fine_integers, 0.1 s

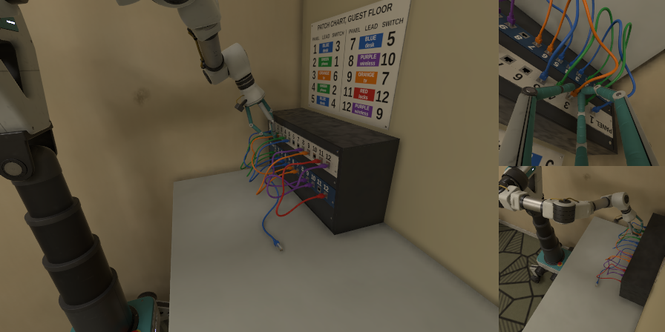R 692 123 1013, 43 8 -90, -15 99 1, 9, tips 0 -22 199, 5 2 200, -5 2 201. Base. Camera 395 -685 1262, 22 89 -40, 96 -27 -6
69213,12294,101260,-1991,26882,633,933,0,-2207,19943,487,222,20013,-535,214,20051,0,0,0

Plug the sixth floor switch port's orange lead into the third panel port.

69030,12187,101155,-2077,26949,543,0,0,-1698,19946,212,153,19937,-221,148,19956,12,3,2
